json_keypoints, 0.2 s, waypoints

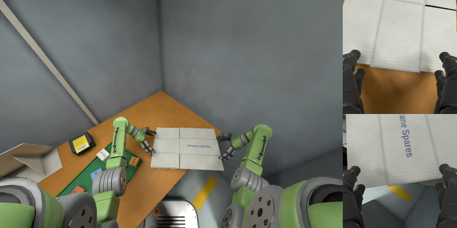R 452 -333 58, 4 57 -82, 98 -18 -8, 126, tips 18 -74 147, 18 74 147, -18 73 147, -18 -74 147. L 496 128 56, -3 -61 -79, -100 -5 8, 126, tips 18 74 147, 18 -74 147, -18 -73 147, -18 74 147. Base. Head 0 48. Camera 113 -1 778, 67 0 -74, 0 -100 0
{"right": {"points": [448.0, -401.2, 156.8, 380.7, -320.4, 63.7, 524.0, -346.2, 52.2], "thumb": [18.5, -73.9, 146.6], "index": [18.4, 73.8, 146.7], "middle": [-18.4, 73.4, 146.8], "ring": [-18.4, -73.8, 146.7]}, "left": {"points": [499.7, 201.8, 150.5, 423.2, 124.8, 61.3, 568.8, 131.8, 50.2], "thumb": [18.3, 74.1, 146.8], "index": [18.4, -73.9, 146.8], "middle": [-18.4, -72.9, 147.3], "ring": [-18.4, 74.2, 147.1]}, "base": [0.0, 0.0, 0.000], "head": [-0.002, 0.837]}

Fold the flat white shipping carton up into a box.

{"right": {"points": [483.0, -407.1, 156.9, 413.7, -336.5, 57.2, 559.5, -346.0, 56.1], "thumb": [18.5, -73.8, 146.7], "index": [18.4, 73.6, 146.7], "middle": [-18.4, 73.9, 146.5], "ring": [-18.4, -73.6, 146.7]}, "left": {"points": [519.5, 205.5, 147.4, 442.3, 135.1, 53.5, 588.2, 128.1, 52.4], "thumb": [18.4, 74.9, 146.7], "index": [18.4, -73.8, 146.9], "middle": [-18.4, -73.7, 147.1], "ring": [-18.4, 74.1, 147.3]}}
